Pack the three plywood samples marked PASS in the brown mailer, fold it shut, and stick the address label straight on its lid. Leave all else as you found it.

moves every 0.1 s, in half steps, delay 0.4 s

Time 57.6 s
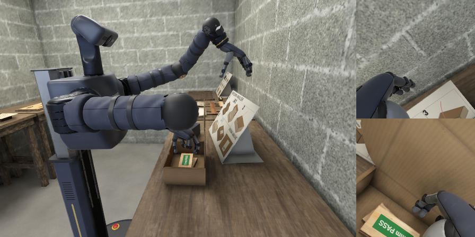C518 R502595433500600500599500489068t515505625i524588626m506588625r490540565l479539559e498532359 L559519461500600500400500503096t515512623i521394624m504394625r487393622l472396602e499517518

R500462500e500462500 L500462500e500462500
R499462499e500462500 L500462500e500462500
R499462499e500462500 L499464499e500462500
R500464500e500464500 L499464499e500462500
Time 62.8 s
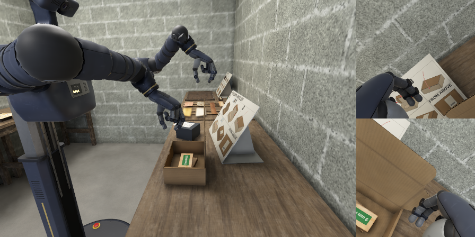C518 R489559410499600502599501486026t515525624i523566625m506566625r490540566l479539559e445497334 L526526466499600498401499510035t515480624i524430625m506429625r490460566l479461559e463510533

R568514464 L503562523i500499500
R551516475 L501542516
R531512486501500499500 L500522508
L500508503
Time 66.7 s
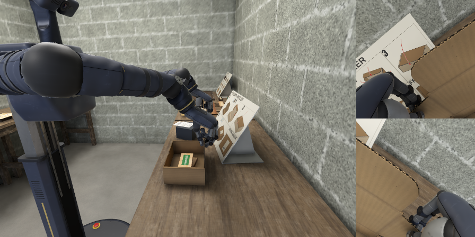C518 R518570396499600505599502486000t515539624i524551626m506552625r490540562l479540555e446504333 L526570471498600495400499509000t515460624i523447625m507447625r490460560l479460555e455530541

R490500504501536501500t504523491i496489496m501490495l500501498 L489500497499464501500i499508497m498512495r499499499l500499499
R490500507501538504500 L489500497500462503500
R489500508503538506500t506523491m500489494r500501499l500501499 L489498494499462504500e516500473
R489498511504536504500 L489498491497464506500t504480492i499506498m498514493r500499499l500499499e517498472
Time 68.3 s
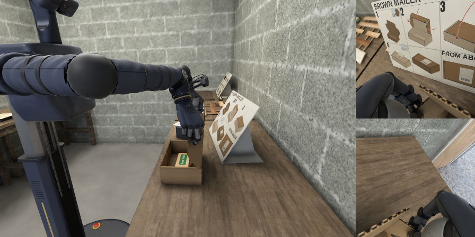C518 R509570402499598522538521410000t515539625i523551626m507552625r490543556l478542551e455508349 L517570467494598479443479421000t515460624i524446625m506447625r490457555l478458551e462534524

R466528517507500470500 L463530491486500472500
R466534511503494466500t502525490m498493497 L465536493489506469500i497513495m501507497
R467538510503492466500 L465540493492510469500
R470542510503490466500e479552481 L468542493492512469500t500478491e453524546
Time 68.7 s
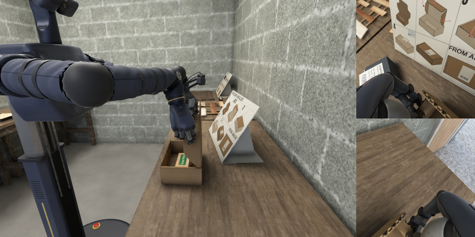C518 R505571406513593533522530407000t516537625i521552626m507551624r490543556l478542551e453512345 L512571464505593464457470415000t517460624i525444626m505448624r490457555l478458551e459541526

R472546508500488466500e473574484 L472546491490514467500e451522545
R474546508500488466500e468584487 L472546491492514466500e449524539
R476546510500488466500e462584490 L472544491495514466500
R476546510499486465500t500525490i499484494m501494497e458582494 L473544495495514466500
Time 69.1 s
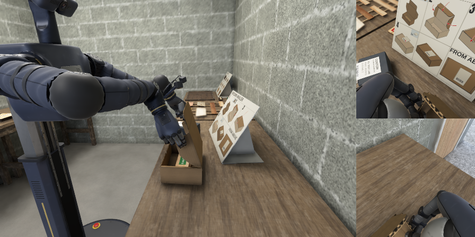C518 R498574408533588535529525408000t517537625i521553626m506550624r490543556l478542551e450517340 L505574465525587458452474416000t518461625i525443626m506449624r490457555l478458551e449548535

R477548511496486465500e453582495 L476548495495514466500
R480546508496486467500t499513496i499491497m500497498e451572495 L480546494495514469500t499489496i498507498m499504498
R487542507497486472500t499500500i499499500m499499500e453558495 L483542494496514473500t500499500i500501500m500501500
R489534506499488479500t499499500i498500500m498501500e462542493 L486534494497514480500t500501500i500499500m500499500
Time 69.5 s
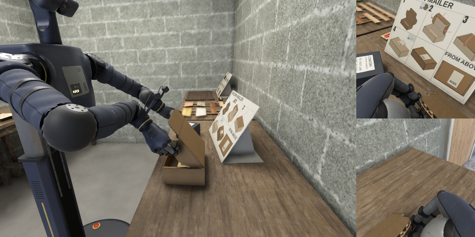C518 R492583408557574535540513409000t517537625i521554627m505550625r490543556l478542551e443534338 L499583465547574453440488421001t519461625i525442626m506448625r490457555l478458551e439552544

R491524503499490487500t499498500i499502500m499503500e470526493 L492522497499510487500t500502500i500498500m500497500
R496514499499494493500t499497500i499502500m499505500e477514491 L496512501499506493500t500503499i500498499m500496499
R499508496t498493499i499508499m500509500r500499502l500499501e483510491 L500506506t499507499i500494499m500491500r500501502l500501501
R500504494t497487499i500515498m501515501r501497503l501498505e485508490 L501504504t498512499i499488498m500486500r500502506l501503503
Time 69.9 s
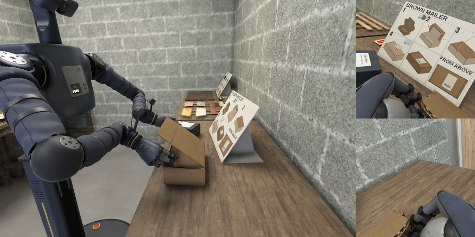C518 R488591409572559537547497412003t519536625i522557627m506551625r490543556l478542551e433549337 L495591466562559448434502425003t519462625i525441627m506447625r490457555l478458551e429557548

R500500494t498492499i501515496m501513500r500498506l500499503e483508491 L503502506t497509500i498491499r500501504l500501504
R499500496i502507498m501508500r500499504l501498503e485508493 L500500506i499497499r500503504l500501503
R497500497t499501500i502499500m501503500l501498503e486510494 Li499502500r500501505l501501505
Rr500500502e489508497 L499500501t499501500
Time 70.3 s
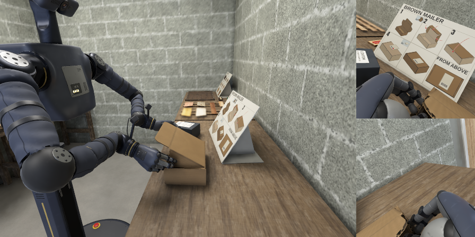C518 R487594409574555539550493414012t518531625i521560628m504556625r490542556l478542551e428554336 L494594466563555445432506427012t519466624i525436626m506442625r490457556l478458551e426557550

Rr500500502 Lr500499503l501500504
Rr500500502l500500502 Lr500500502
Rr500500502 Lr500500501l500500501
Rr500500502 L500500500
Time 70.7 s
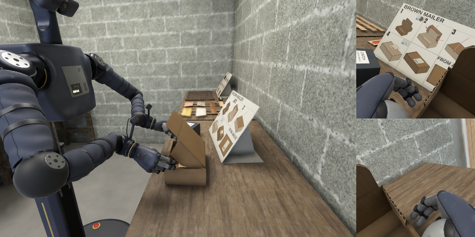C518 R487594408574555539551493414032t516524624i523572625m506569625r490540562l479539556e425556335 L494594467563555445431506428030t516475624i524429625m506431625r490461562l478461556e426557551

R494498497r500500502l500501501 L494498503
R485494493e476512490 L484494510
R470484493497498500500t500503500i500499500m500499500e461520488 L480490517501504499500t500509500i500491500m500491500
R459472498490498498500t500509498i500496499m500496499r500500498l501500499e459524492 L480486522503510500500t500517500i500483500m500483500
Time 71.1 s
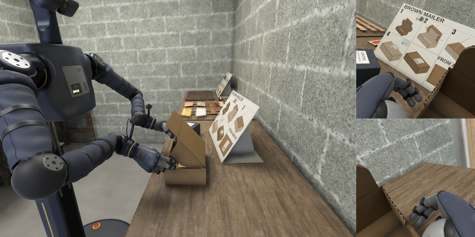C518 R487594408574555539551493414030t515524625i523570625m506569625r490540565l479538559e424556335 L494594467563555445431506428030t515476624i523430625m506431625r490460566l479461560e426556551

R457456508483494497500t500503500i500499500m500499500r500500499l501500500e469524502 L493484524507518501500t500524500i500477500m500476500
R464440521473492495500t500498500i500499500r500500501e483528517 L515484521508528503500t500524500i500475500m500475500
R473432529465490495500m500501501r500500501l500500501e494532531 L531486520511534503500t500518499m500480500
R474432534465490495500e500532540 L535488522511534503500t500511498
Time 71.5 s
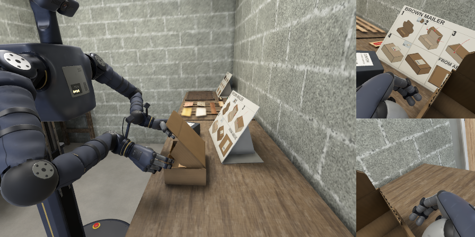C518 R483591406573556539551492415028t515526625i523569625m506569625r490540566l478539559e420558333 L491592470562555444430507429040t515481624i523425625m506425625r490460566l479461560e424555553

R474436536465490495500e502534548 L532488522511534503500i500497499
R478438541465488495500e506534555 L531486520513536504500t500503499
R485444545465488495500e509534564 L531488517513536504500
R492450549465488495500e511530571 L532488516511534503500
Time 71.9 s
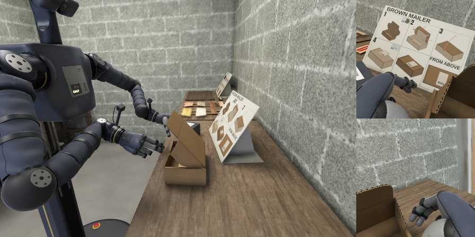C518 R475578411572562531556472422026t515527624i523567625m506568626r490540566l479539560e415564336 L494589474548561436416510447096t515508624i524397625m506396626r490460566l479461560e423543562

R501456555465490495500e512528575 L532490513511534503500
R508462559465490495500e510524579 L532492510511534503500
R513468562465488495500e508520576 L530496507511534503500
R518474564468488495500e505516571 L527498502511532503500
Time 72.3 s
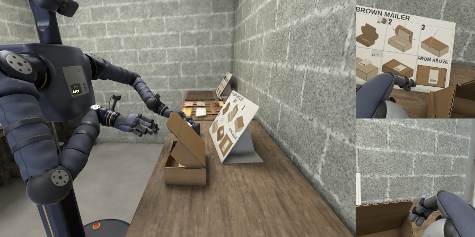C518 R470565420572566519561451438027t515526624i523567625m506568626r490540566l479539560e417572348 L500587478528568432405511472096t515512623i524394624m506394625r490460566l479461560e423532567

R522478562469490497500e503512569 L527498499511530503500
R523480564469490497500e511502565 L528500495511532503500
R525482565469490494500 L530502496511532503500
R523482561470490495500 L530506496513532502500
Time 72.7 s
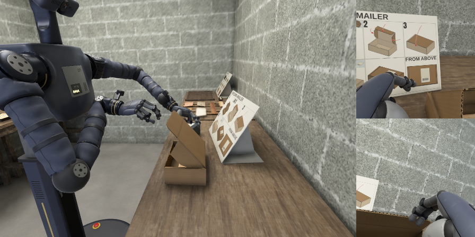C518 R472557433573568507564435459027t515526624i523567625m506568626r490540566l479539560e419577365 L506586480508574433401510499096t515512623i524394624m506394625r490460566l479461560e429522567

R521484553475490497500 L531510492513532502500
R514490540483492497500e532478524 L530512488514534503500e562466426
R507494524490496498500e530480510 L527512482513536504500e553486431
R504496510e517488503 L527514479513534504500e546506435
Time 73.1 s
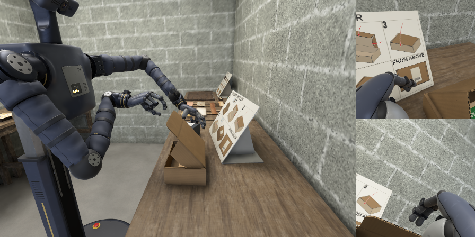C518 R478552447575566496564426480027t515526624i523567625m506568626r490540566l479539560e422577380 L512587480491579439403508524096t515512623i524394624m506394625r490460566l479461560e443506558

L526516478514534503500e540522441
L526518478513534502500e535532444
L526518478511534503500e532540441
Re500500500 L524516482511530503500e528542442
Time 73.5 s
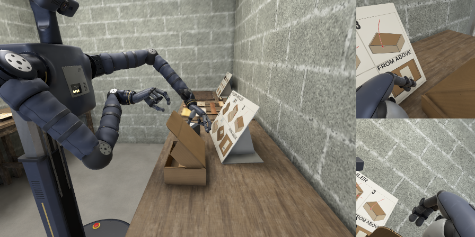C518 R481550454576564491564423492027t515526624i523567625m506568626r490540566l479539560e429573387 L517589478477583450411503546096t515512623i524394624m506394625r490460566l479461560e457498543

L520514483508524503500e519542451
L514508489506518500500e513532465
L507504493503510500500e507520479
L503500497503504500500
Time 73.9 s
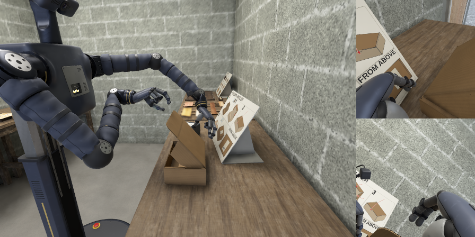C518 R481550454576564491564423492027t515526624i523567625m506568626r490540566l479539560e430572387 L524593473462587468429494570096t515512623i524394624m506394625r490460566l479461560e465504529

hold
L500500500
hold
hold
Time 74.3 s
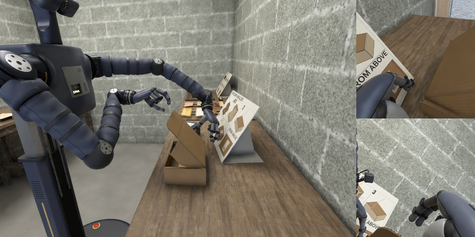C518 R481550454576564491564423492027t515526624i523567625m506568626r490540566l479539560e430573387 L526595471458588476438491578096t515512623i524394624m506394625r490460566l479461560e468511521

hold
R507506499 L494504491
R517514497 L489508483
R524522496499500499500 L483512474e497508508
R527528496499500496500 L481518472500502500500e496518510
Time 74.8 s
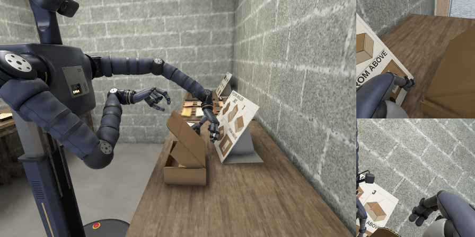C518 R481550454576564491564423492027t515526624i523567625m506568626r490540566l479539560e430573387 L526595471458588477438490578096t515512623i524394624m506394625r490460566l479461560e468511520

R525528497499500493500 L483520477e497520506
R521526499499500490500t500504500i500497500m500495499 L489520483
R516522499499500490500t500505500i500496500m500494499 L490516487
R511518497500500492500t500505500i500496500m500494500 L492514489
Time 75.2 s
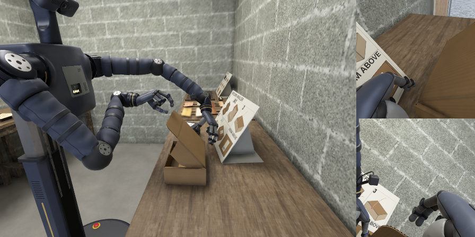C518 R484553454576564491564423492027t515526624i523567625m506568626r490540566l479539560e430573385 L524597468458588477438490578096t515512623i524394624m506394625r490460566l479461560e468512521

R509512497500500494500t500504500i500496500m500495500 L496510493e497514503
R504506499499500496500t500504500i500496500m500495500 L497506494e496516507
R501504501t500504500i500496500m500495500 Le497504503
Rt500504500i500496500m500495500
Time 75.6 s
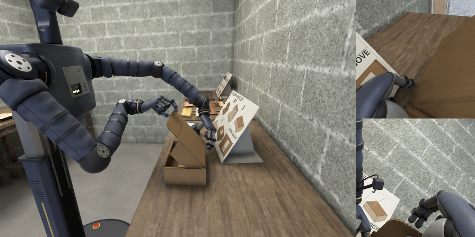C518 R490559453581558490558419493019t515530624i523564625m506563625r490540566l479539560e429573382 L521602463458588478439490578096t515512623i524394624m506394625r490460566l479461560e468515522

Rt500504500i500495500m500495500 L500500500
Rt500504500i500495500m500495500
Rt500504500i500495500m500496500
Rt500499500i500495500m500500499
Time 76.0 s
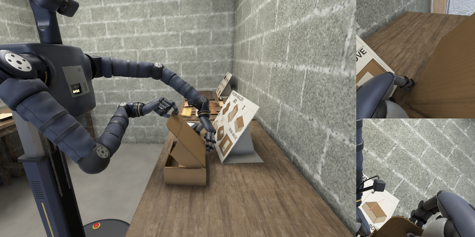C518 R491560453582556489556417494008t515535624i523559625m506557625r490540566l479539560e429573381 L520603462458588478438491578096t515512623i524394624m506394625r490460566l479461560e467517522

Rt501512496i499495498m500494497r500500499l500500499
R501500499t502524489i498491495m499488493r500500497l500500497
Rt504533483i497487492m498484490l501500497
Rt504531484m498484491r500500497
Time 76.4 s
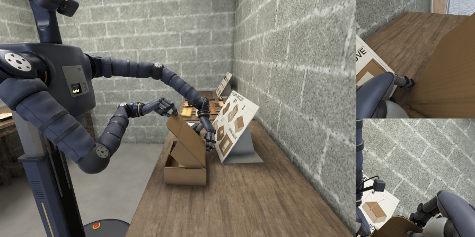C518 R491561453582556490556417494001t515537625i523554626m506553626r490540566l479539560e429573381 L520603462458588478438490578096t515512623i524394624m506394625r490460566l479461560e467517522

Ri496486494r500500497l501501498
Ri495486494r500500497l501500498
R497498500m498483490r500500497l500500498
Rt504529485r500500497l500500498
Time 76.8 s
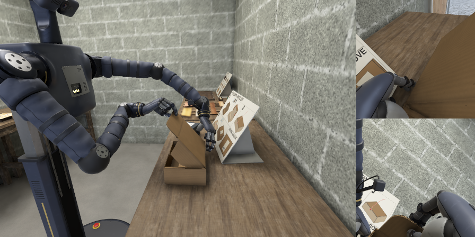C518 R491561453582556489556417494000t516540623i525552624m507552625r490540563l479539557e429573381 L520603462458588478439490578096t515512623i524394624m506394625r490460566l479461560e467517522

hold
Rr500501498l500501498
hold
hold
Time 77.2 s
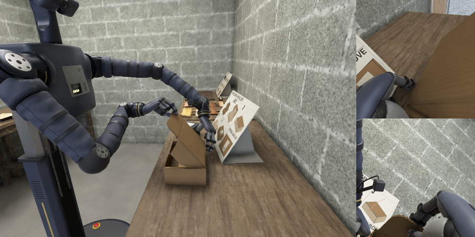C518 R491560453582556489556417494000t515541623i524553625m506552625r490540560l479539555e429573381 L520603462458588478439491578096t515512623i524394624m506394625r490460566l479461560e467517522

R500500500501500496500r499501499l500501499
R497502500500500492500
R494504500497500483500
R494506500497500475500r500501499
R494510500498500469500
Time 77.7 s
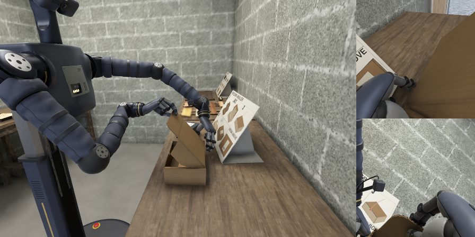C518 R491560453582556490556417494000t515541623i524553625m507552625r490541558l479541552e429573381 L520603462458588478439491578096t515512623i524394624m506394625r490460566l479461560e467517522

R494512500496500465500e504498493
R494514500495500463500e509496497
R494516500495500463500
R494520500496500465500
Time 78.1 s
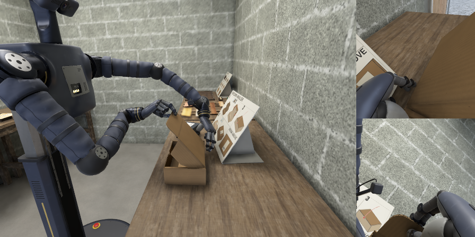C518 R490561453589545489545411495000t515541623i524553625m507553625r490541557l478541551e428573379 L520603462458588478439491578096t515512623i524394624m506394625r490460566l479461560e467517522

R493524501496500467500
R493526501496500473500
R493528501497500480500t504528486i496483492m497482489r500501499e489510514
R497532500500500486500e477516514
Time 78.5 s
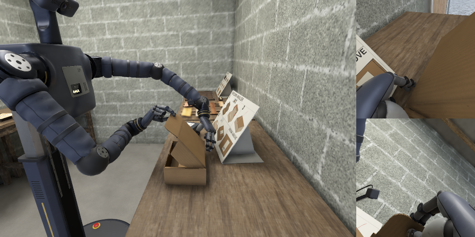C518 R489563453598516488516401498000t516541623i524554625m507553626r490542556l478541551e429573379 L520603462458588478438491578096t515512623i524394624m506394625r490460566l479461560e467517522

R501534499499500490500e480512514
R506536497497500491500 Li502504501
R511536497499500493500 Li503506502
R516536496499502496500t504527487m497481488e488508520 Li503508503
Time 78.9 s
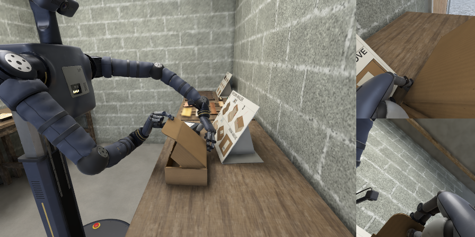C518 R487568454599497488497400500000t516541623i525554625m507553626r490542556l478541551e428574381 L520603462458588477438491578096t515512623i522392623m506394625r490460566l479461560e467517522

R520536495497502497500t503520491i496487494m497485491e481512518 Li504511505
R521532493500502503500t501506498i498495499m499494498e486510511 Li506513505
R518526493501502510500t500498500i500501500m499500500e491506503 Li507516506m501502500
R514516494500502514500t499498500i500502500m499502501 Li507518506m501503500
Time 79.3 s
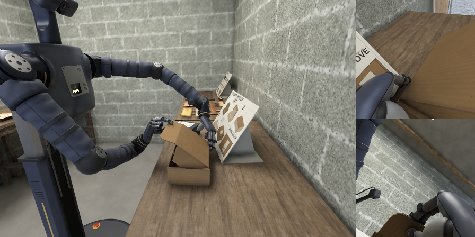C518 R486573454599490489490400501000t516542623i525554625m508554626r490543556l478541551e425576385 L521603463459588477437491577096t515512623i520387621m506393625r490460566l479461560e467517522

R509510497500500517500t500497500i500503500m500503500 Li506517506m500501500
R506508497503500520500t500497500i500503500m500503500 Li505516505
R504510496503502523500t499487501i500511500m500512499r500500503l500499502
R506512497501502527500t499480501i499520499m500520498r500499504l500498505 L492502500499504501500i504513503
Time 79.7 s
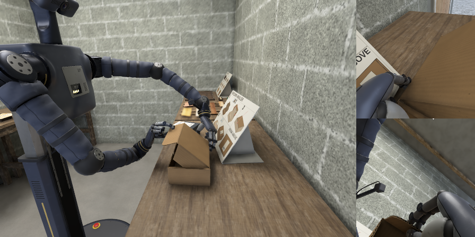C518 R487579454599492488492400501001t516540623i525556626m508556626r490543556l478541551e421578387 L522603462459588477437490577096t515512623i521389622m506393625r490460566l479461560e467517522

R506512497502500531500t499484501i498517498m499519498r500498507l500499504
R506510497504500535500i497512497m498512498r500499504 Li502509502
R506510497504502535500t500497500i497504498m497505499r500501504l501500502 Li501506501
R506508497504502535500m497500500r500500504
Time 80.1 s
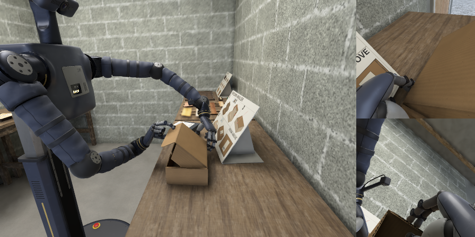C518 R487581454599503488503400499013t516535624i526563626m508563626r490543556l478541552e419579385 L521602462459588477437491577096t515512623i524395624m506394625r490460566l479461560e467517522

R507508496504500538500t500505500i499500501m499502501r500499505l501499503
R506504494505500540500t501511499i500494502m501496501r500499501e493502490 Li501508502
R503492494505500540500i501493502m501494501r500500498l500500499e496500496 Li501510503
R500474497504502541500m501493501e497502503 Li501511503
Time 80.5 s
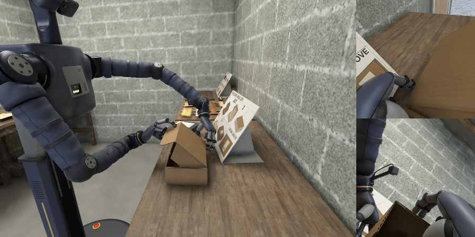C518 R487583454595529489529404496052t515519624i523585623m506586623r490542563l478540557e416581382 L521603462459588477437491577096t515512623i525399625m506394625r490460566l479461560e467517522

R496458499502500540500t499485500i501497501m501494501r500500501l500500501 Li501510502
R492440500504498538500t499484501i501498501 Li501507501
R492428500504500535500m500499500e517492534 Li500498499
R500422500504502533500t500494500i500503500m500503500e546474536 Li499494499
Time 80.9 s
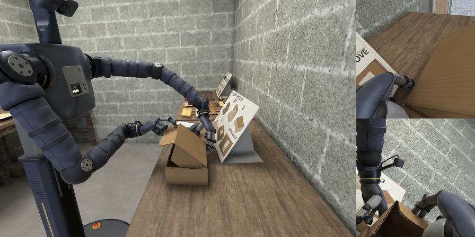C518 R486582454584554490554416493039t516528624i523582625m506584624r490541564l479539558e414582381 L521602462459588477437491577096t515512623i524398626m506394625r490460566l479461560e467517522

R510422499504500530500t500496500e570458532 Li499494499
R518428499504498530500t500496500i499504499m500504500e580448525 Li499492498
R528440497503500528500e578442519 Li499493498
R540460495503500523500e564446508
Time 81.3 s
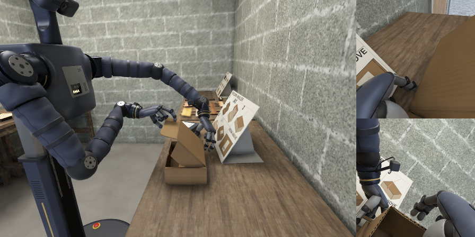C518 R484569454565575492575434491051t515514625i524579626m507580625r490541566l479539559e416581386 L520603462458588477438491578096t515512623i525405627m506394625r490460566l479461560e467517522

R545480495503500517500i500501500e548456495
R540492495501500510500e533468493
R527496496501500507500e521480493
R513500499e510490496
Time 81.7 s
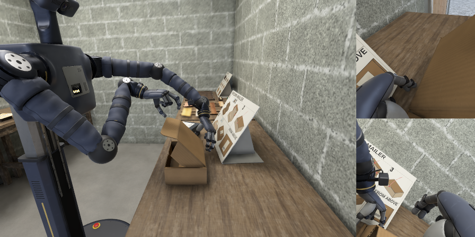C518 R489555453548588494587452490059t515510624i523584625m507584625r490541566l479539559e432570391 L520603462458588477438491578096t515513623i524395625m506394625r490460566l479461560e467517522

hold
R499500499
hold
hold
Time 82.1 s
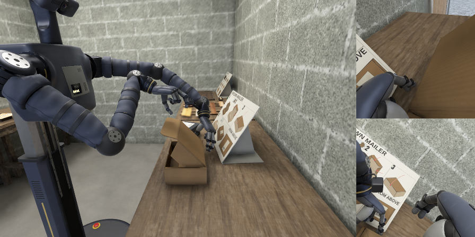C518 R496554453540592495591460489060t515509624i523584625m507584625r490541566l479539559e440563390 L520603462458588477438491578096t515512623i523394624m506394625r490460566l479461560e467517522

hold
hold
R501502499
hold
hold
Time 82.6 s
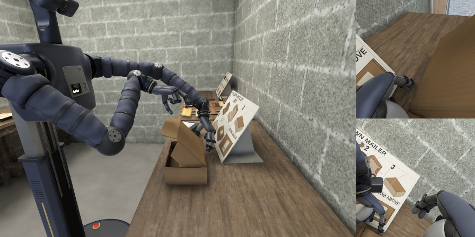C518 R496554452540591495591460489060t515509624i523584625m507584625r490541566l479539559e440563390 L520603462458588477438491578096t515512623i523394624m506394625r490460566l479461560e467517522

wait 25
R493498501499500496500t500508500i500491500m500492500e503498494
R484500501499500490500t500512500i500488500m500488500e507494485 L496500501500498500500
R476502501499498482500t500511500i500488500m500488500e506496475 L493500504500496500500
R463502502499496476500t500510500m500490500e492512477 L490498504500494500500
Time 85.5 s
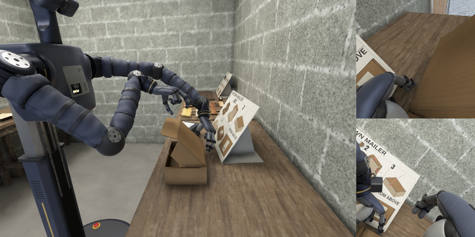C518 R496554452540591495591460489060t515509624i523584625m507584625r490541566l479539559e440563390 L520603462458588477438491578096t515512623i523394624m506394625r490460566l479461560e467517522

R452502502498496469500t500503500i500496500m500495500e480520480 L489498503500494500500
R448504504496496465500t500503500i500496500m500497500e482518479 L490500504500496500500
R449508502496496465500t500502499i500499500e479520479 L493500504500496500500
R453512501496496465500t501508498i500497499m500496499r500500499l500500499e463534483 L496500501
